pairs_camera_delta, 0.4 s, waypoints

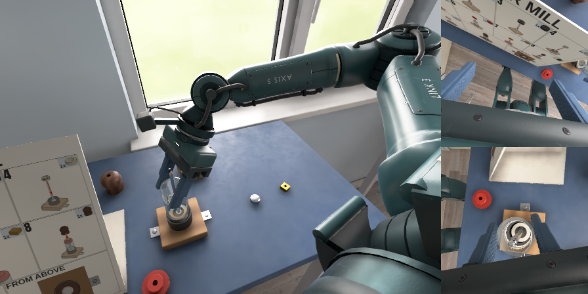R -101 88 419, -40 86 30, -61 -50 61, 48. L -322 38 205, 0 77 64, 82 -37 44, 110. Base. Head -35 40. Camera 467, 0 -77 -64

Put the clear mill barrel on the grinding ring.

R: position x=+0 y=+1 z=+2 rotation rx=+0.1 ry=+0.0 rz=+0.1 grip=-9 | L: position x=+0 y=+0 z=-1
